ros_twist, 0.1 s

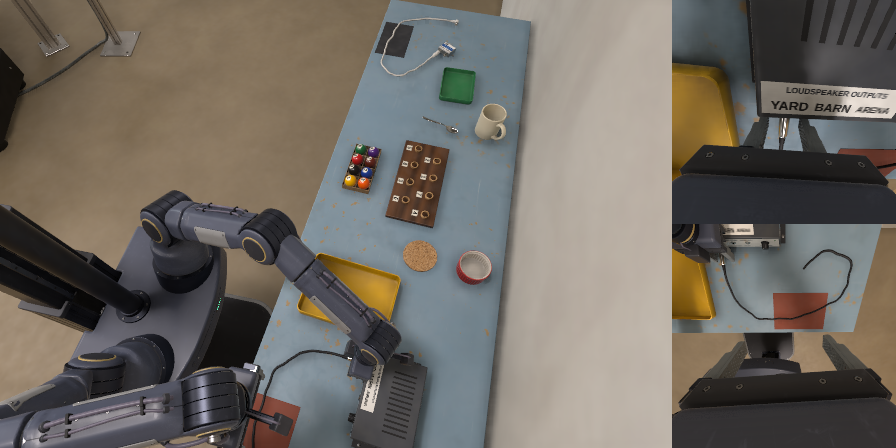R 408 -178 301, 0 0 -100, 0 -100 0, 110. L 578 -12 41, -20 -5 -98, -8 -99 6, 42. Camera 589 -181 1085, -12 46 -88, 98 21 -2

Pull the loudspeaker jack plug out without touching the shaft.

right_twist: {linear: {x: 0.000, y: 0.000, z: 0.000}, angular: {x: 0.00, y: 0.00, z: 0.00}}
right_gripper: {position: 0.110}
left_twist: {linear: {x: 0.002, y: 0.000, z: -0.007}, angular: {x: 0.00, y: 0.00, z: 0.00}}
left_gripper: {position: 0.002}
